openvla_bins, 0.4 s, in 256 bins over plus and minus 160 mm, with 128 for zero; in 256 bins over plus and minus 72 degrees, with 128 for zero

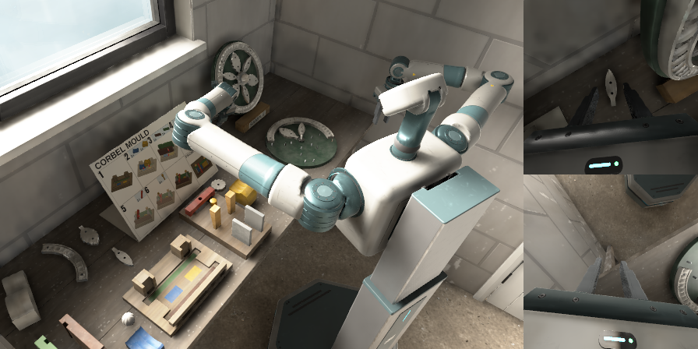R 518 -236 1734, -7 70 71, -96 14 -23, 41. L -210 -198 1669, -30 36 88, 83 -35 43, 55. Base. Camera 1116, 7 -70 -71

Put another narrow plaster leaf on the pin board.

128 128 128 128 128 128 82 118 140 157 128 128 128 110 128 128 128
